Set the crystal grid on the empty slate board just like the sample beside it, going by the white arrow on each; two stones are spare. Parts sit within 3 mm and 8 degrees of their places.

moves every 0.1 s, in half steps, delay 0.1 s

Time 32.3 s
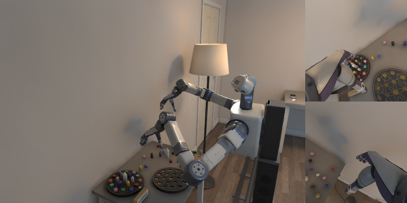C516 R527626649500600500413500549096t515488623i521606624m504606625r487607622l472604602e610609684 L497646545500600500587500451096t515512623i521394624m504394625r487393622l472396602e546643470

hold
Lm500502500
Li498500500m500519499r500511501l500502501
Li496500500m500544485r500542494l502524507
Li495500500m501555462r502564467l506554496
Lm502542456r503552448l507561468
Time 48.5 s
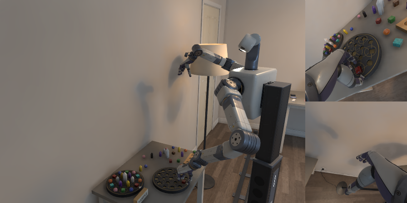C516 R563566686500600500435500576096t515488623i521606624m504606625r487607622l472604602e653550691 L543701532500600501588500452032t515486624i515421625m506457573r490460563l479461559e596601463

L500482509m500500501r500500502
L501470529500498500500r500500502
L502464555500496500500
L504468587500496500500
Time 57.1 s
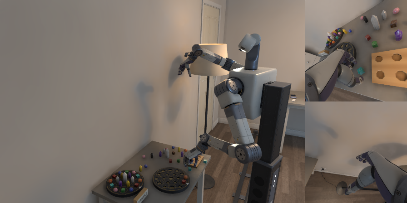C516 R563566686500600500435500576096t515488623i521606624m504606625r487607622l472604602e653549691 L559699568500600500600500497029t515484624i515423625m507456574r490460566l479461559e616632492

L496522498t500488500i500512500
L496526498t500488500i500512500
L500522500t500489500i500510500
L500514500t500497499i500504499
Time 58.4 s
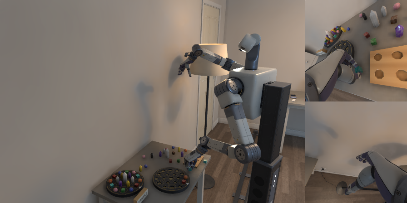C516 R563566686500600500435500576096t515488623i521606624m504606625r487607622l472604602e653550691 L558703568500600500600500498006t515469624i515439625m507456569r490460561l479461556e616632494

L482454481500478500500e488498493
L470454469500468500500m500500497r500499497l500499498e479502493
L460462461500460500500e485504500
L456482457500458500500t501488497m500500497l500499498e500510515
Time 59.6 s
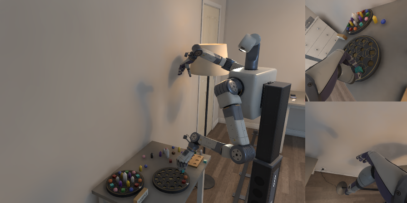C516 R563566686500600500435500576096t515488623i521606624m504606625r487607622l472604602e653550691 L543696554500600501587499549007t515469624i516439625m507455563r490458556l478458551e611635497

Lt501492498
hold
L500502500i501508498
L499508497500498500500
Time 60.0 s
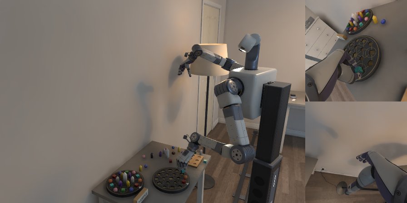C516 R563566686500600500435500576096t515488623i521606624m504606625r487607622l472604602e653550691 L543696554500600500587500549007t515470624i516439625m507455563r490457556l478458551e611635497

L497514497500496500500
L495518498t501492498
L496520498500498500500t501493498i501507498
L498516499
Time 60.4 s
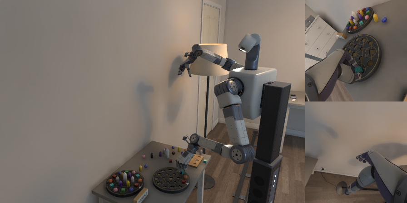C516 R563566686500600500435500576096t515488623i521606624m504606625r487607622l472604602e653550691 L543699553500600500586500550007t515469624i515439625m507455563r490457556l478458551e611636498

L500512500t500494498i501506498r500501501
Lm500500501l500500501
Lt500493498i501507498
Lt501489497i501510497
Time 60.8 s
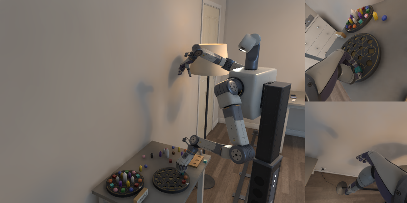C516 R563566686500600500435500576096t515488623i521606624m504606625r487607622l472604602e653550691 L542701553500600500586500551008t515470624i515439625m507455563r490458557l478458552e611636498

Lt501487496i502512496m500500499r500499499l500500499
Li502513495
Lt501494498i501507498
Lt500501500i500499500m500500501r500501501l500500501
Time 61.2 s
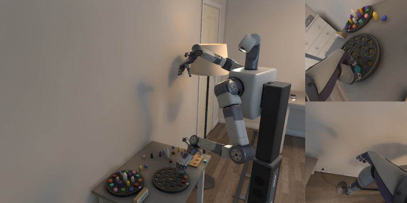C516 R563566686500600500435500576096t515488623i521606624m504606625r487607622l472604602e653550691 L542701553500600500586500551007t515469624i516439625m507455563r490457556l478458551e611636498

L500498500t500502500i500497500
Lt500504500i500495500
Lt500511500i500488500m500500502r500501502l500500501
Lt500515500i500485500m500502504l501502504
Lt500511500m499500506r500501506l501501503
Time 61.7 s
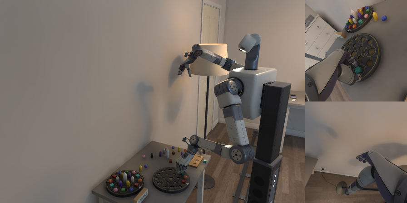C516 R563566686500600500435500576096t515488623i521606624m504606625r487607622l472604602e653550691 L542701553500600500586500551015t515474624i515433625m507455564r490458557l477458552e611636498

Lm499500506r500501505
Lm499500506r500501503l501502503
Lr500500502l501502503
Lr500500502
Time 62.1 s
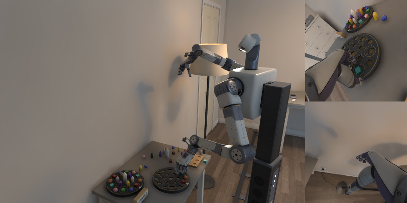C516 R563566686500600500435500576096t515488623i521606624m504606625r487607622l472604602e653550691 L542701553500600500586500551032t515485624i515421625m506456572r490460563l478460556e611636498

Ll500500502
L500492500r500500502
L500480500m500500501
L500464504
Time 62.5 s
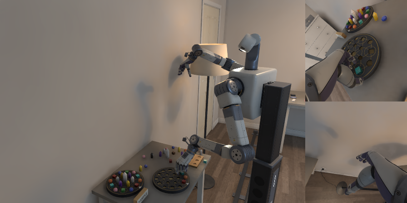C516 R563566686500600500435500576096t515488623i521606624m504606625r487607622l472604602e653550691 L542700553500600500586500551032t515486624i515421625m506456574r490460565l479461559e611636498

L500450515
L498444539e474512515
L494450569500502500500e447524531
L492464594498504499500e439534559
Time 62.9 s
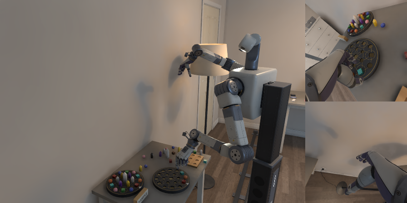C516 R564566686500600500435500576096t515488623i521606624m504606625r487607622l472604602e653550691 L543690558500600501586500551032t515486624i515421625m506456574r490460566l479461559e610637499

L491482612498504499500e448540584
L490492622500504500500e438536593
L491498625500504500500e440530598
L490498622500504500500e451524603
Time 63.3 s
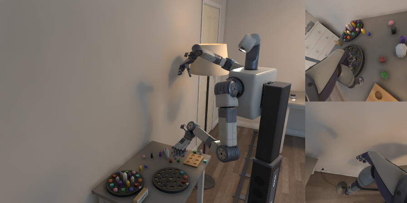C516 R563566686500600500435500576096t515488623i521606624m504606625r487607622l472604602e653550691 L541687579500600500588500548032t515486624i515421625m506456574r490460566l479461559e599644513

L490500622500506500500
L490500622
L491500625500504500500
L492502623502504501500
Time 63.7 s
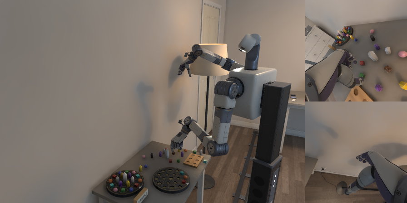C516 R563566686500600500435500576096t515488623i521606624m504606625r487607622l472604602e653550691 L539687603500600499589500546032t515486624i515421625m506456574r490460566l479461559e591647534

L492508623502504501500
L491522620502504501500e472480604
L493536621501506498500e452472599
L491544605e439466585
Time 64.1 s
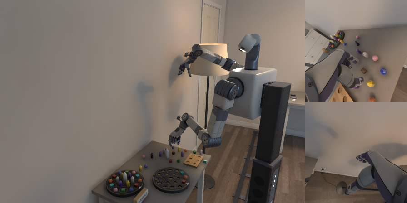C516 R563566686500600500435500576096t515488623i521606624m504606625r487607622l472604602e653550691 L538690626500600500590500544032t515486624i515421625m506456574r490460566l479461559e588645556

L493542580e443466567
L496532549502502501500e460474542
L499520523e480486520
L499510506e493496506
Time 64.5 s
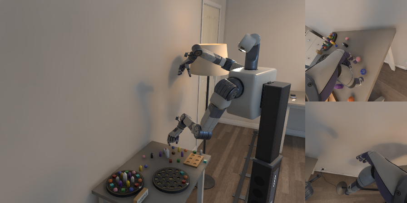C516 R563567686500600500435500576096t515488623i521606624m504606625r487607622l472604602e653549691 L537697641500600500591500541032t515486624i515421625m506456574r490460566l479461559e577639570

Le500502500
hold
hold
hold
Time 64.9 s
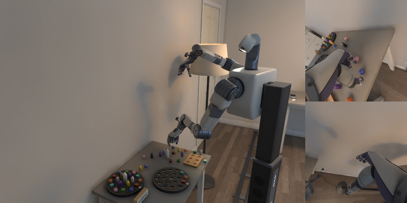C516 R563566686500600500435500576096t515488623i521606624m504606625r487607622l472604602e653550691 L537698641500600500591500541032t515486624i515421625m506456574r490460566l479461559e577639571

L502512501t500494500i500505500
L504524502t500488500i500511500
L504530502i500512500
L502526501t500490500i500511500e492494508
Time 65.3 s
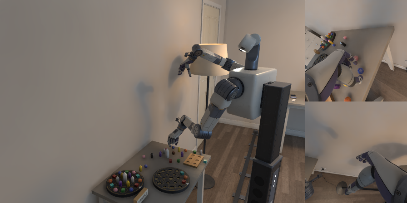C516 R563566686500600500435500576096t515488623i521606624m504606625r487607622l472604602e653550691 L537701641500600500591500541021t515478624i516428625m506456574r490460566l479461559e577639571

L500518500t500501500i500501500e485494504
Lt500495499i500505499m500500498r500500499l500499499e482496501
L500502500t500498500i500502500m501500500r499500500l500500501
Ll500500501
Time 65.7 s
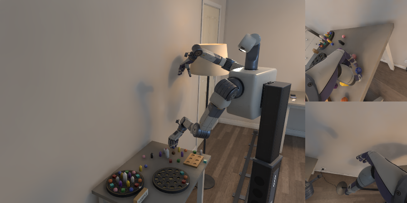C516 R563567686500600500435500576096t515488623i521606624m504606625r487607622l472604602e653550691 L537704641500600500591500541012t515473624i516435625m506456574r490460565l479461559e575638572

L500500500t500502501i499499501m500500501r500500501
Lt500497499i500504499m500500499r500500499l501500499
Lt501489498i501511497m500500497r500500497l501500497
Lt501485496i502515495r500500497
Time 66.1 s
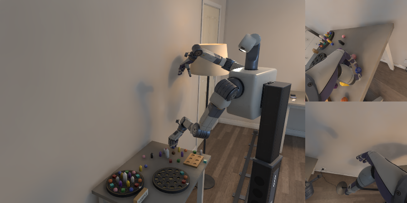C516 R563566686500600500435500576096t515488623i521606624m504606625r487607622l472604602e653550691 L537704642500600500591500541010t515471624i515436625m507457574r490460566l479461559e575638572

L500498500i502513496m500500497r500500497l501500497
L500488500m500500497r500500497l501499497
L500474500t501488497m500500497
L498452495t501489497i502511497m500500497r500500497l500500498
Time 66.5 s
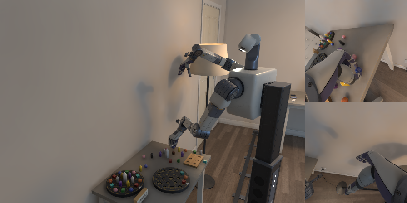C516 R563566686500600500435500576096t515488623i521606624m504606625r487607622l472604602e653550691 L537702642500600500591500541008t515470624i515438625m507456570r490460561l479461555e575638571

L497436488i502510497m500500497r500499497l500500498
L488426467t501490498i501509498m500500497l500500498
L482428442t501492498i501508498m500500497r500499497l500499498
L475442413t501493498i501507498m500500497
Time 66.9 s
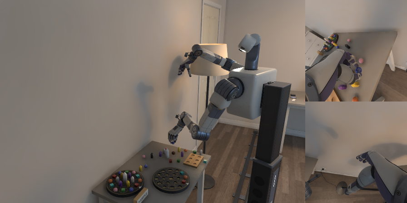C516 R563566686500600500435500576096t515488623i521606624m504606625r487607622l472604602e653550691 L536690637500600501591500541008t515470624i516437625m507456566r490459558l479460553e573639567

L469458395t501495498i501506498m500499498r500499498l500499499e471512400
L465478384t500496499i500504499r500499500l500499500e471508391
L463492384m500500501r500499501l500500501
L464500382t501492498i501507498
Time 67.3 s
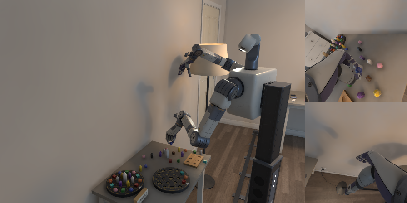C516 R563566686500600500435500576096t515488623i521606624m504606625r487607622l472604602e653550691 L530683618500600501591500541009t515471624i515437625m507455563r490458557l478459552e568642549

L466502383m500500501r500499500
L465502384m500499500l500499499
L465504384e489476390
L463516384498498499500m500500499e493470392
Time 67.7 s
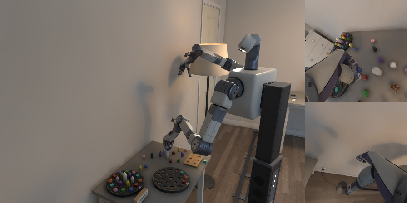C516 R563566686500600500435500576096t515488623i521606624m504606625r487607622l472604602e653550691 L523683595500600501591500541009t515470624i516437625m507455564r490457557l478459552e566641527

L465532384i501508498r499500499e499466397
L466548387e507464403
L469552395e507464414
L476546415
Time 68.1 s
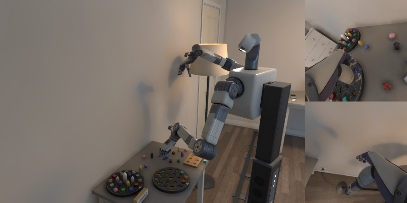C516 R563566686500600500435500576096t515488623i521606624m504606625r487607622l472604602e653550691 L516689573500600500591500542009t515470624i516437625m507456563r490457557l478458551e565634507

L483538440
L491524470t500494499i500507498
L497514488
Li501506499m499500501r500500501l501500501
